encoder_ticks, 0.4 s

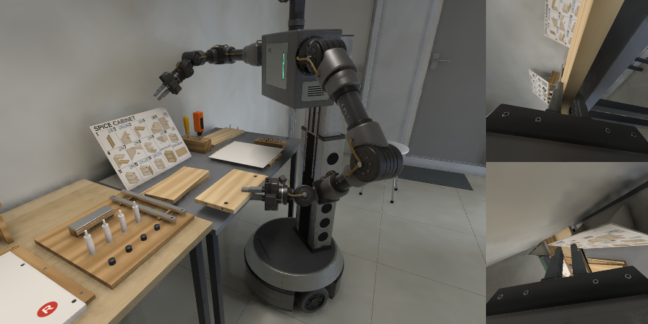R joints 89 69 -91 113 -34 -16 10, 624 -346 1067, 74 34 -57, -52 -24 -82, 16. L joints -2 52 -81 102 62 15 126, 357 268 798, 90 -43 -1, -1 1 -100, 16. Torso joints 761. Base. Camera 582 1051 1279, -25 -88 -40, -96 28 -3
3058,2828,1011,3330,1658,1861,2165,16,2024,2635,1129,3212,2750,2221,3487,16,761,0,0,2048

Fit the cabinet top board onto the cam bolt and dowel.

3057,2827,1012,3331,1658,1859,2166,16,2018,2630,1131,3210,2759,2225,3489,0,761,0,0,2138
